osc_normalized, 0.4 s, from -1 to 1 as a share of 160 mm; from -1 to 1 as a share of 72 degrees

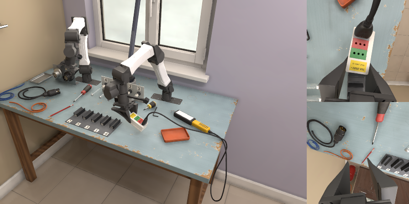R 312 -246 164, 32 -22 -92, -27 91 -31, 51. L 445 241 78, 3 14 -99, 98 -18 1, 50. Camera 1415 703 853, -80 -29 -53, -36 93 3

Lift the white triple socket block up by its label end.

[-0.304, 0.260, 0.159, -0.143, -0.166, 0.195, -0.18, -0.135, -0.237, 0.238, -0.272, 0.053, 0.099, -0.06]
